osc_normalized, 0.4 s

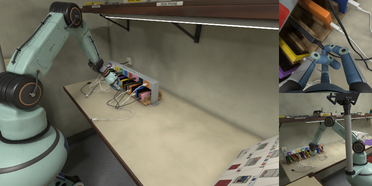R 529 209 41, 54 -29 -79, -84 -18 -51, 10, tips 0 29 103, 5 1 142, -5 0 142. Base. Camera 7 -655 536, 55 70 -46, 79 -62 1

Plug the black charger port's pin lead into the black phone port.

[0.000, 0.000, 0.000, 0.000, 0.000, 0.000, 0.64, 0.000, 0.000, 0.000, 0.135, 0.081, 0.074, -0.148, 0.083, 0.082, 0.000, 0.000, 0.000]
